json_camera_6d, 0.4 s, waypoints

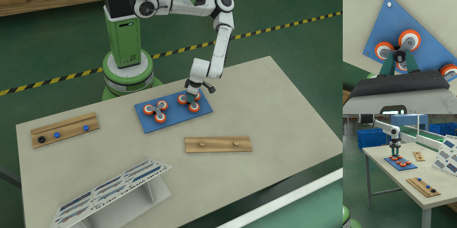R 104 -85 1219, -8 52 85, -37 78 -51, 32. Base. Camera 1041, 8 -52 -85
{"arm": {"position": [0.104, -0.085, 1.219], "rotation": [0.927, 0.352, -0.127, -0.365, 0.777, -0.512], "gripper": 0.032}, "base": [0.000, 0.000, 0.000]}

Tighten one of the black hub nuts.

{"arm": {"position": [0.104, -0.084, 1.219], "rotation": [0.860, 0.468, -0.204, -0.504, 0.714, -0.487], "gripper": 0.000}, "base": [0.000, 0.000, 0.000]}
